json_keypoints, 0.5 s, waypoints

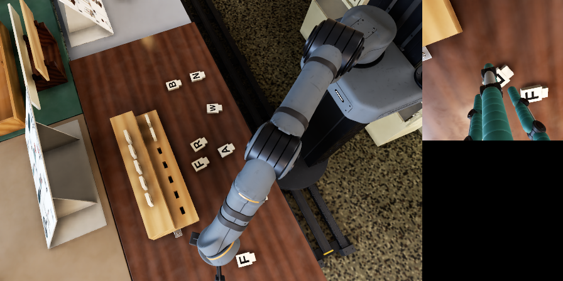R 600 322 44, -1 0 -100, -92 -40 1, 54. Base. Camera 634 344 1013, -15 -34 -93, -92 39 1
{"arm": {"points": [600.5, 322.4, 164.1, 633.6, 337.2, 43.8, 565.5, 307.6, 44.4]}, "base": [0.0, 0.0, 0.000]}

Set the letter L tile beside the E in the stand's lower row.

{"arm": {"points": [601.6, 334.3, 157.1, 635.3, 348.9, 37.0, 567.3, 319.2, 37.3]}}
